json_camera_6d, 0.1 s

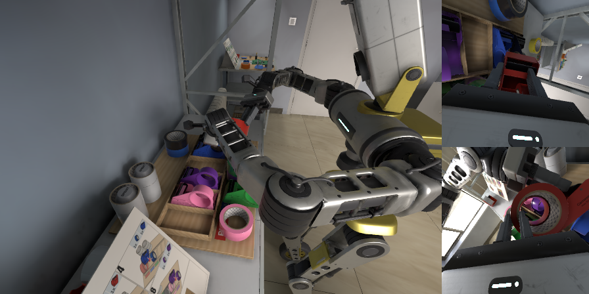R 85 -89 699, -48 81 -33, -65 -8 76, 17. L -32 -51 745, -12 9 99, 26 -96 12, 49. Base. Camera 605, 1 -80 -59
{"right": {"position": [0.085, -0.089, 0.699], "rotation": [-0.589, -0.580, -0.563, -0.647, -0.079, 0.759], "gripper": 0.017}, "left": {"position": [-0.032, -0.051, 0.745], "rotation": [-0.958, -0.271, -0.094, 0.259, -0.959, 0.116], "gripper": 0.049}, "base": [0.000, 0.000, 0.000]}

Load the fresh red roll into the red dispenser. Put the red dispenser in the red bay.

{"right": {"position": [0.083, -0.079, 0.698], "rotation": [-0.588, -0.580, -0.564, -0.648, -0.081, 0.758], "gripper": 0.000}, "left": {"position": [-0.032, -0.051, 0.745], "rotation": [-0.958, -0.270, -0.094, 0.259, -0.959, 0.115], "gripper": 0.030}, "base": [0.000, 0.000, 0.000]}
